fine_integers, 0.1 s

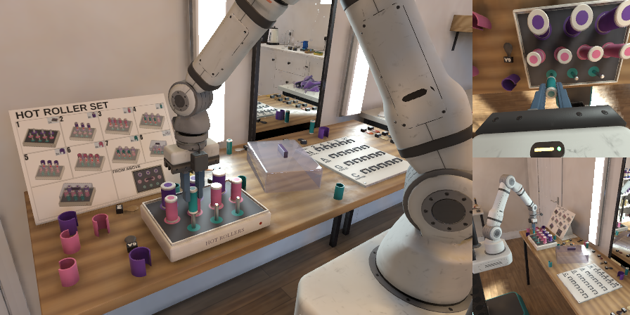R 472 222 137, 1 1 -100, -2 -100 -1, 21. Base. Camera -124 524 533, 74 -52 -41, -56 -83 3
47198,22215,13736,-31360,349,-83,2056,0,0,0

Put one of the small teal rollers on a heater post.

47165,22213,11777,-31353,348,-102,1066,0,0,0
